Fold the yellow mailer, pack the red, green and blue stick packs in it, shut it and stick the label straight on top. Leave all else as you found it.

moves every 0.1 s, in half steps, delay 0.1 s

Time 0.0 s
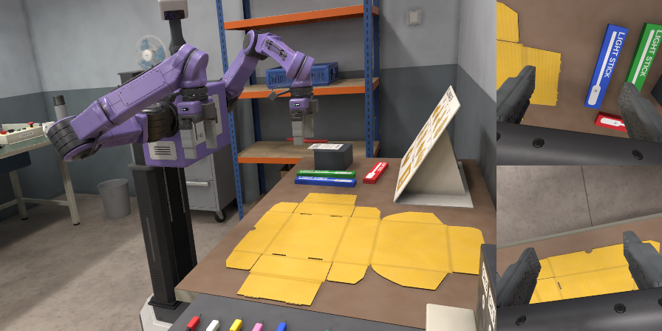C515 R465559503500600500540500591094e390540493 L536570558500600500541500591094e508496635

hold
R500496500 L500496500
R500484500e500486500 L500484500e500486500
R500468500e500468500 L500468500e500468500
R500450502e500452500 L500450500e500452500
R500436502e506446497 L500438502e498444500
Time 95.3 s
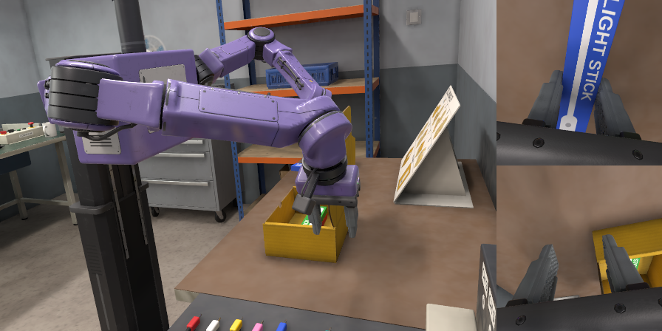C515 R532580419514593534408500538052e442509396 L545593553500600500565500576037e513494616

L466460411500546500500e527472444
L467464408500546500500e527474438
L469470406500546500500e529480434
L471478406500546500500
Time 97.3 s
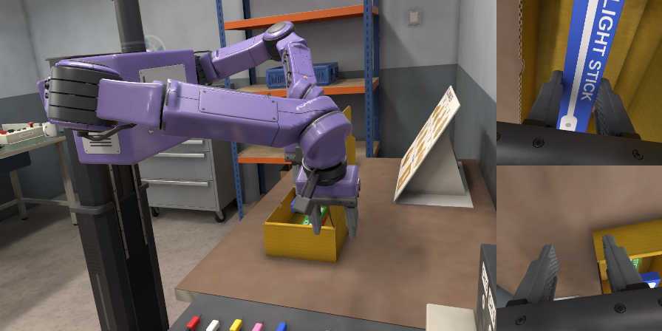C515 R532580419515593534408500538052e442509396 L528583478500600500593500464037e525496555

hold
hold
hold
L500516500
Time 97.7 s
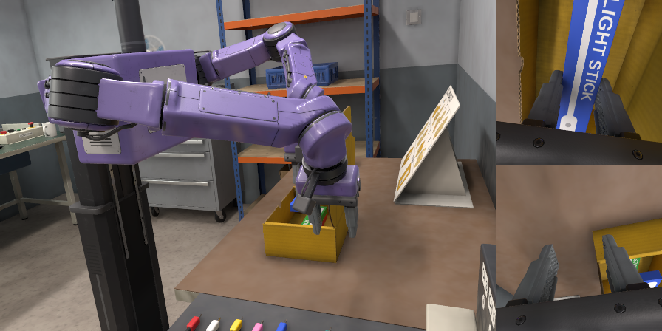C515 R532580419515593534408500538052e442509396 L528583478500600500593500463037e525496555

L500532500
L500554500
L500564500e504536487
L500562500e504538489
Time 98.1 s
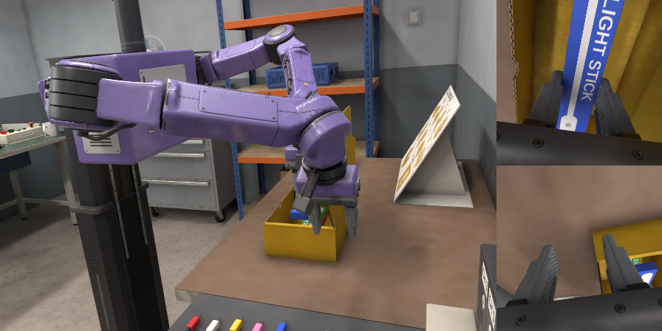C515 R532580419515593534408500538052e442509396 L528590477500600500593500463037e525500554

L498554500e503532493
L500538500e501522494
L500530500e501518494
L500518500
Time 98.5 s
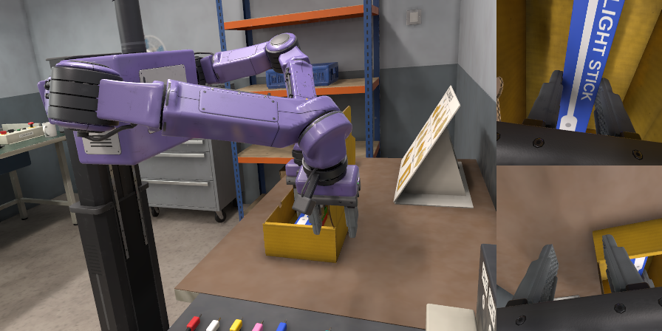C515 R532580419515593534408500538052e442510395 L528598478500600500593500463037e525505552

hold
hold
hold
L500500500500500500515
hold
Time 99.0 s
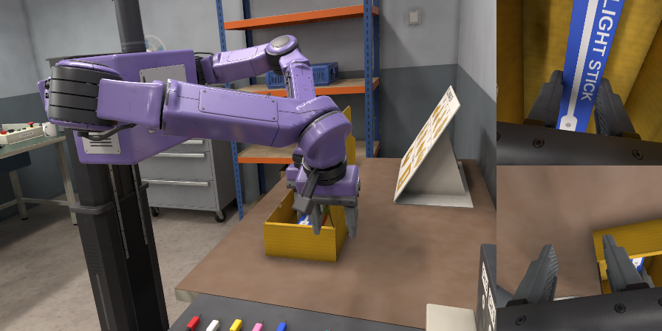C515 R532580419515593534408500538052e442509396 L528599477500600500593500463037e525505552

L500498500
hold
L500496502
L500484502
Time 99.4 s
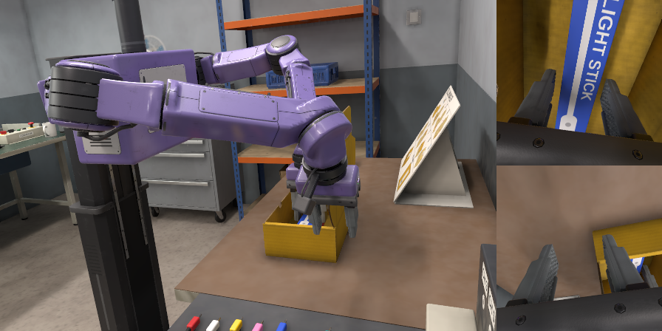C515 R532580419515593534408500538052e442509396 L528599477500600500593500463052e525505552

L500466500
L500442500
L500426500e497460517
L500426500e497462517
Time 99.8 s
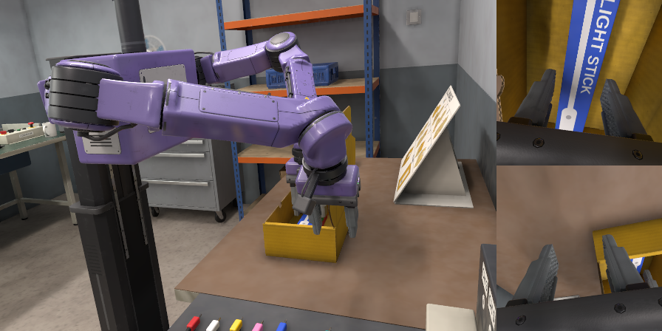C515 R532580419515593534408500538052e442509396 L528593478500600500593500463052e525500553

L498438500e496470513
L498462500
hold
hold
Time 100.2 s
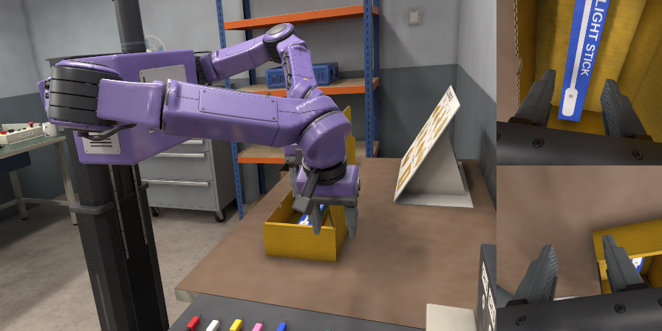C515 R532580419515593534408500538052e442509396 L528584478500600500593500463052e525496555

hold
B499500500
B490500500
B476500500
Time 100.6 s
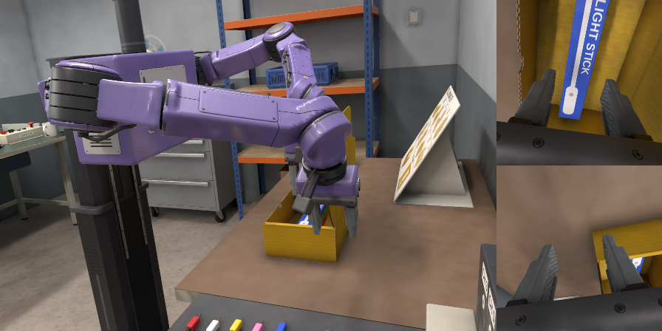C515 R531580420514593535408500538052e441509396 L528584478499600500593501463052e524496556

B462500500
B457500500
B464500500
B480500500
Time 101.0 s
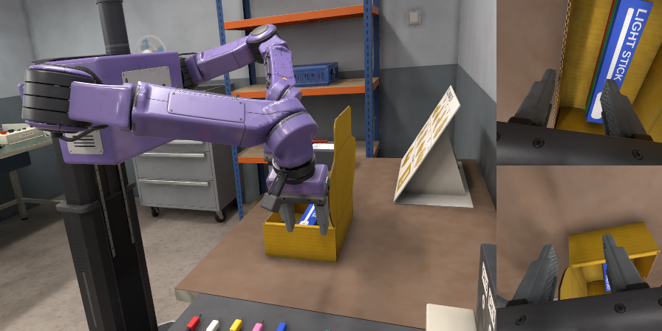C515 R516579426515593534408501538052e427509402 L512583484500600500593500463052e510496561

hold
hold
hold
hold
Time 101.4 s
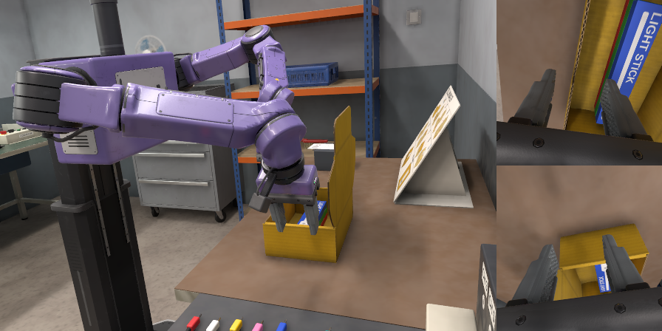C515 R517581426514593535408500538052e426510402 L513584484499600500593501463052e508496562

hold
hold
L504502499
hold
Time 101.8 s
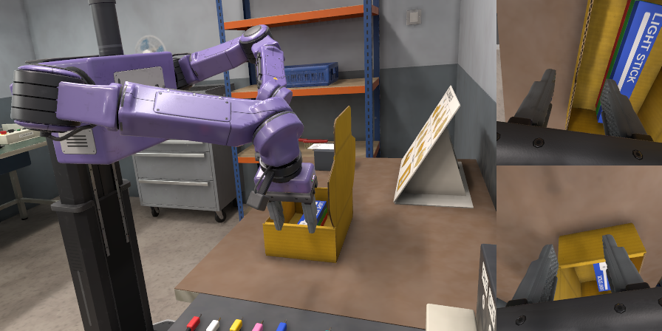C515 R516580426515593534408500538052e426509402 L512583484500600500593500463052e508496562

hold
hold
hold
hold
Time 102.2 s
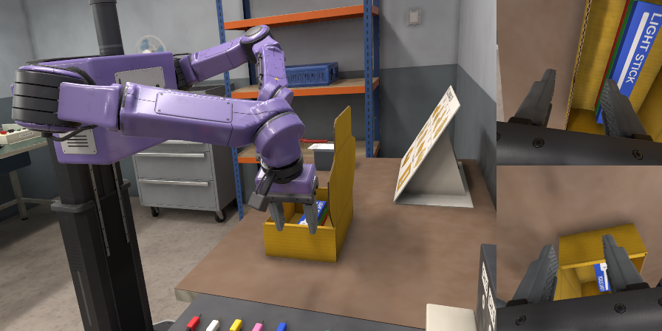C515 R516580426515593534408500538052e426509402 L512583484500600500593500463052e508496562

R514486498 L509500517496500501500
R528468495 L519500537494500503500
R551440491500498500500 L534500567489500504500
R566426494 L547500591485500507500e517510615
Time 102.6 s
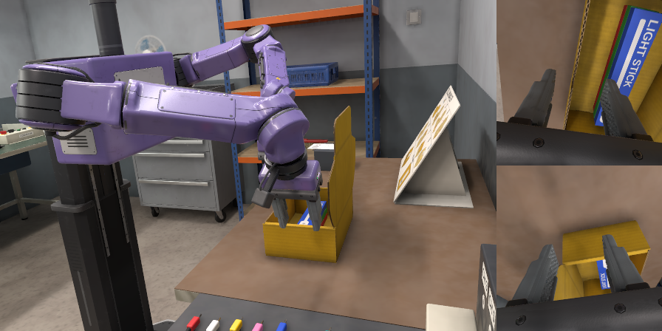C515 R519576425514593535408500538052e429508404 L514583489499600497593500463052e510496568

R570436508500496500500 L556500606481500507500e511516640
R562458529 L559502613479500508500e502526646
R547486544 L559500615481500507500e490526644
R531502547 L559500615481500507500e480532636
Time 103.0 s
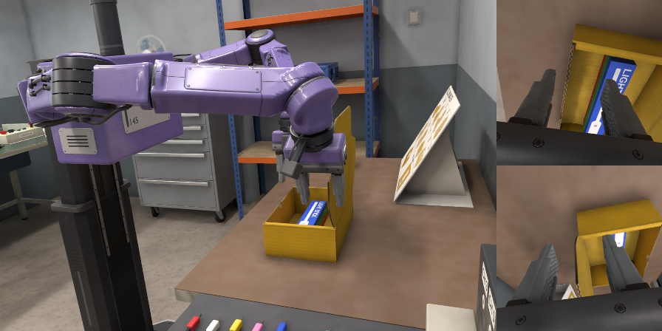C515 R530567428513593535407500536052e439506411 L524584507494599486593500463052e511499592

R516508534 L559498615481500507500e472534625
L562498609479500508500e464534616
L578488585477500508500e472532580
L595474556475500511500e484526544
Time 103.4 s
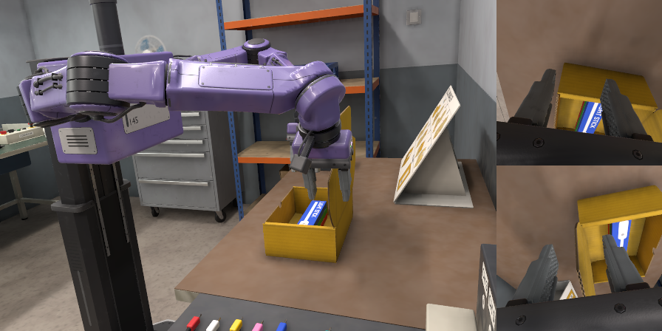C515 R532568433514593535407500537052e441506413 L535583525490596474593500463052e506505612

L606460511477500510500e505516493
L611452476477500510500e520510456
L609446450479500508500e532508427
L605446438479500506500e535514412
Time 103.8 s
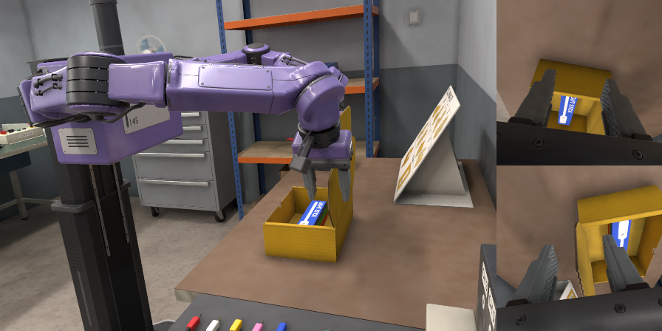C515 R532568432514593535407500537052e441507413 L553576524484591461593501463052e508507607

L577460433483500505500
L548478428488500502500
L514498432494500501500
L495508440
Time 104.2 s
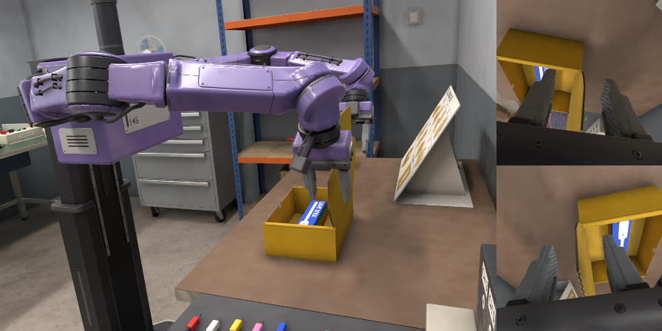C515 R532568433514593535407500537052e441506413 L563571513481587454593500463052e512510594

L489510461
L492506479
L497502494
hold
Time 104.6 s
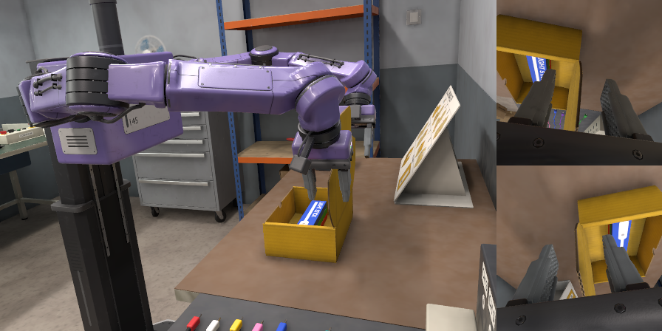C515 R532568432514593535407500537052e441506413 L562572508482587454593500463052e512510591

hold
hold
R498500500500500500460 L500500500500498500460
R498500500500502500460 L500500500500498500460
R498500500500502500465 L500500502500498500460
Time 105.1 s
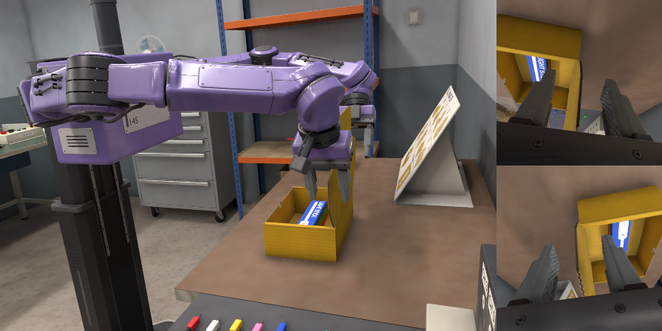C515 R532568432514593535407500537019e441506413 L562572508482587454593500463026e512510591

R500500500500504500500 L498498500500498500487
R498500500500506500500 L496498501498492500500
R496500503500514500500 L494498501498486500500
R491500506500524500500 L488498502498474500500
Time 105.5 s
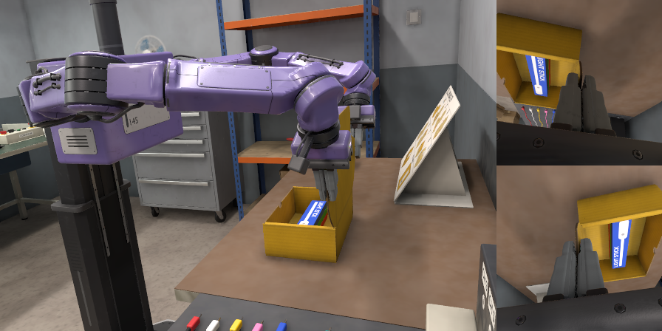C515 R532568433515593535408500539006e440506412 L562572508483587453594500466006e512509593

R487500508500534500500 L484498503500464500500
R484500511500540500500 L480498504500456500500
R482500513500544500500e464480478 L476500502500454498500e484476548
R482500515500546498500e464478478 L474500501497452496500e482476546
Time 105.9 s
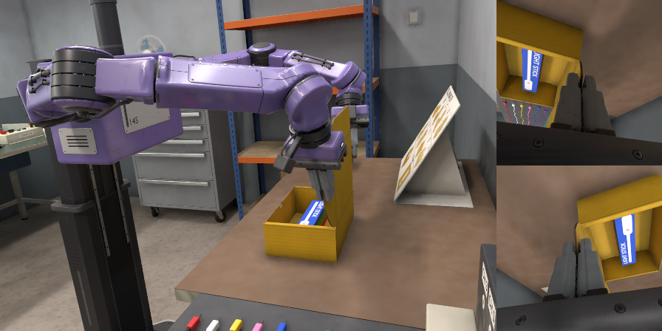C515 R530568434521593531417500556006e435503409 L559572509493587451599500486006e510505600

R481500518499546496500e462476480 L471502499497452494500
R481500520499546494500e467472486 L471502497495452495500
R481500520499546492500 L471502495495454493500
R482502522499546492500 L471502495495454493500
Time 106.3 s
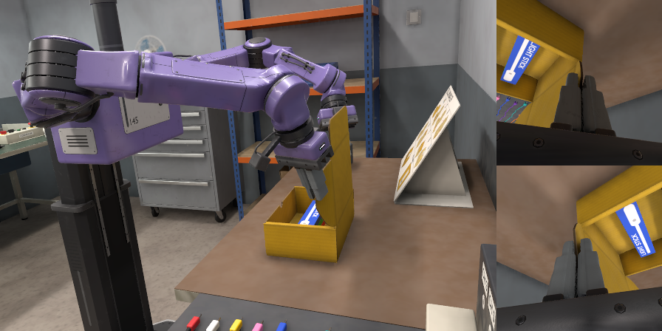C515 R527568436531592523435503576006e429498406 L555572509510585449599497514006e507501606

R484502523499544492500 L471502495495454493500
R484504523498544490500 L470504493495454493500
R484504523500544490500 L472504491493454493500e493452481
R486504525500544490500e496464511 L474506489493454493500e498464476
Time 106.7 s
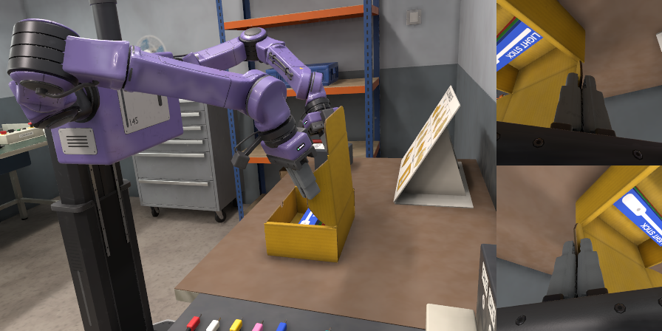C515 R524569439541590513457506590006e426492406 L551573509527583451591494540006e505492605

R488504524502544489500e503466516 L474506489491452494500e502480477
R490504524502544489500e510466521 L476506488491452494500e506494475
R492506524502546489500e515464526 L477506486491454494500e510504474
R492506524502546489500e519466529 L479506485489454494500
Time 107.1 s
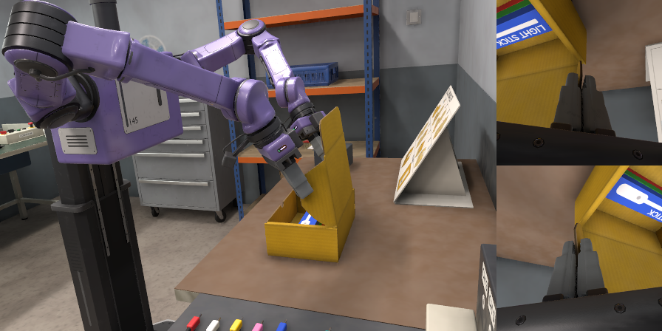C515 R522570443548588503482507598006e427486409 L546574507543579457577493564006e506490602

R494506525502546489500e524470530 L481506483489454494500
R496504525504544489500e526476530 L481506483487454494500
R496504525504544489500e530482531 L482506481489454494500
R498504523504544487500 L482506481487454494500
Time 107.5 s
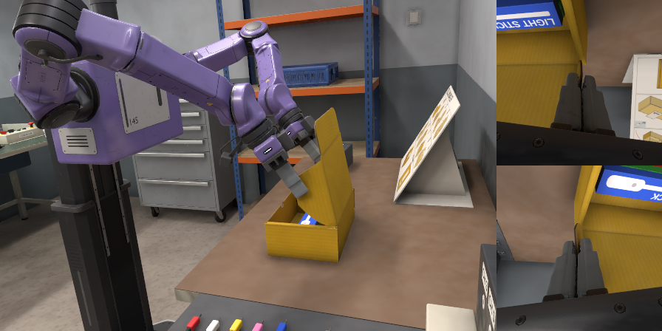C515 R521571447553585491508505600006e431482414 L543575505556575465557496582006e508492595

R500506522504544487500 L484508480487456494500
R502506522506544487500 L485510484486460492500
R502506522506542487500 L486514488485470486500
R497508519501532484500 L485520495486482478500
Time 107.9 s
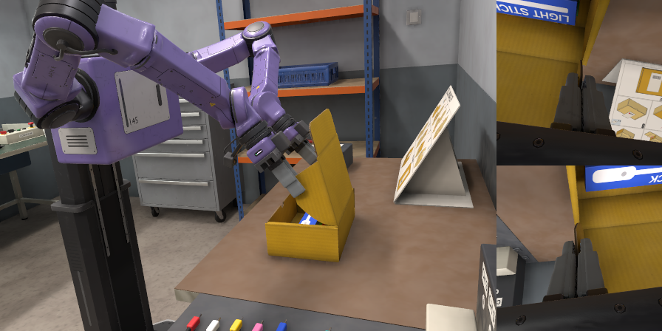C515 R520572450555581480534501594006e436480419 L541576502566571475534501594006e510493586

R490514514496520478500 L482526499484492470500
R485520509491508473500 L484530503485498464500
R483524507488504470500 L484532503485500464500
R485524507488500468500 L488530502488500468500
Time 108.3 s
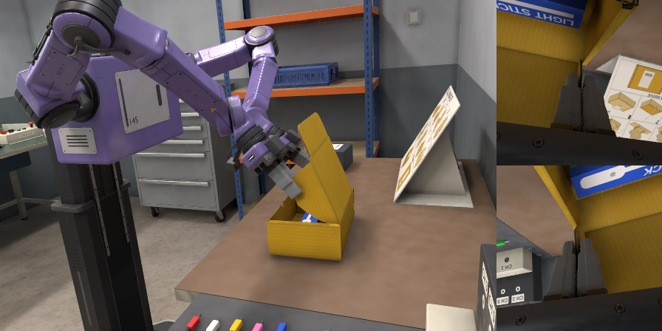C515 R519574453562573472544497590006e440482422 L538579502579556474529504596006e512499581

R487524506488500468500 L492524499489500475500
R489522506489500472500 L496516499493500485500
R489518506492500477500 L498510498
R493512505 L500504500
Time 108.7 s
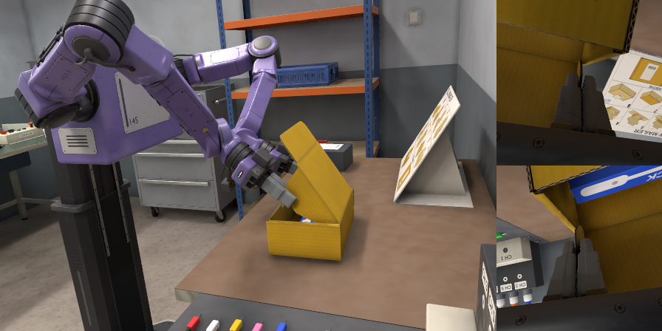C515 R517578454574559467544496590006e444487422 L537583502585543471530506595006e513505578

L500502502502500500500
hold
R500500500500500498500
L502500500
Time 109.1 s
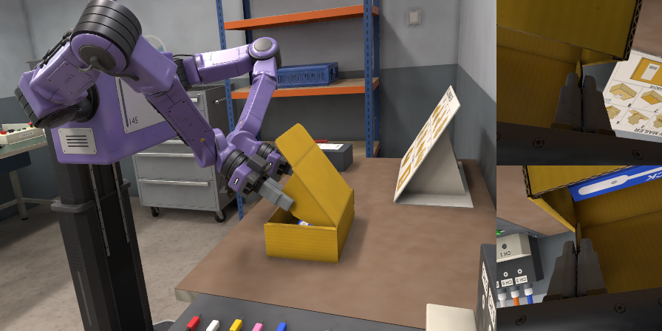C515 R516579454576555466543495590006e445489422 L537583502586542470530505595006e513505578

hold
hold
R500500502500500500540
R500500502500500500540
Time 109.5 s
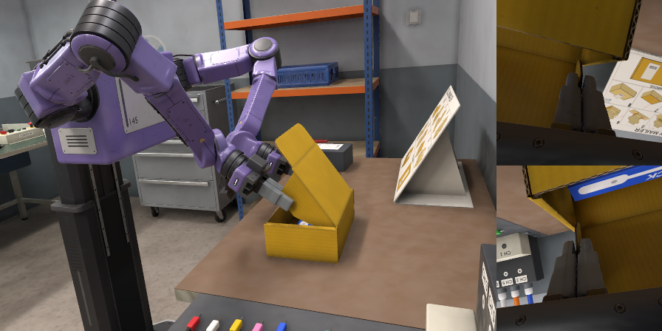C515 R516579454577555466543495590020e445489422 L537583502586543471530505595006e513505578

R500500502500500500540
R500500500498500500519
hold
hold
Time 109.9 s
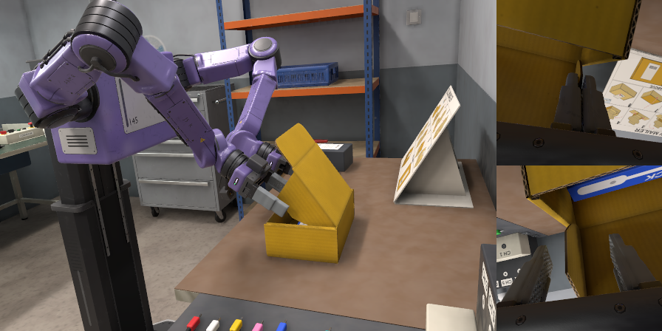C515 R516579454577555466543495590065e445489423 L537583502585543471530505595006e513505578

R490494502500498502500
R473484509501496506500
R450468517501492514500
R430452527498486523500e448442485
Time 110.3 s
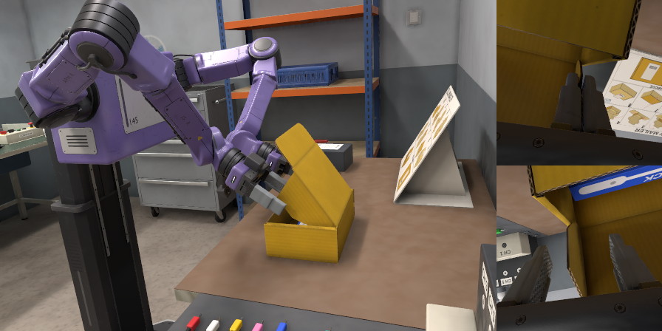C515 R512577455576557468542496591065e443486422 L537583502585543471530505595006e513505578

R426440532495480529500
R439438531492474534500
R456438528488472537500
R470442524486472537500
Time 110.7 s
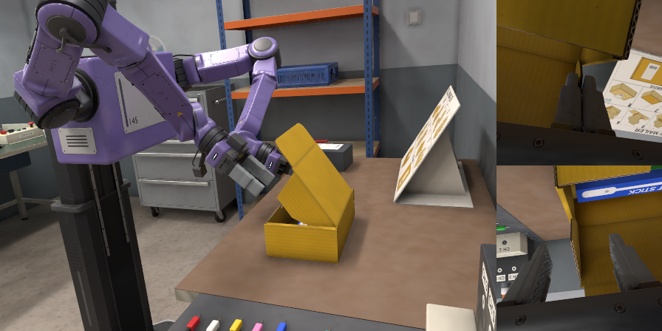C515 R502567460568568474529506595065e432474420 L537583502586543471530505595006e513505578

R478442522486472537500
R480442522486470537500
R484442523488470537500e456466506
R488444524488468537500
